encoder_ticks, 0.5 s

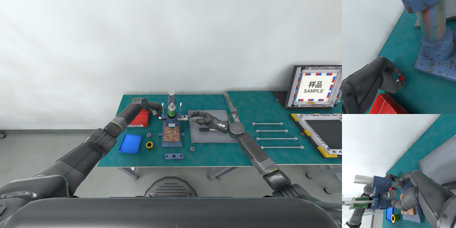R joints 7 35 -20 93 105 -40 35, 450 -131 910, -1 100 0, 90 1 -43, 44, tips 14 18 125, 24 76 126, 6 77 126, -10 40 66, -21 39 60. L joints 45 12 -44 48 53 -45 -26, 598 103 755, 0 0 -100, -77 64 0, 5, tips 16 -32 125, 16 -60 125, 7 -46 63, -10 -43 56, -22 -41 51. Torso joints 359. Base. Head 0 52. Camera 69 -1 1444, 61 0 -79, 0 -100 0
2124,2452,1822,3109,3241,1598,2446,44,14,18,125,24,76,126,6,77,126,-10,40,66,-21,39,60,2558,2188,1544,2591,2650,1532,1757,5,16,-32,125,16,-60,125,7,-46,63,-10,-43,56,-22,-41,51,359,0,0,2048,2047,2640

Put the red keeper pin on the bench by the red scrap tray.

2124,2452,1822,3109,3241,1598,2447,44,15,17,125,24,76,126,6,77,125,-10,40,66,-21,39,60,2557,2188,1544,2590,2650,1532,1756,14,16,-25,125,16,-68,125,7,-45,64,-10,-42,58,-22,-41,52,359,0,0,2048,2047,2640
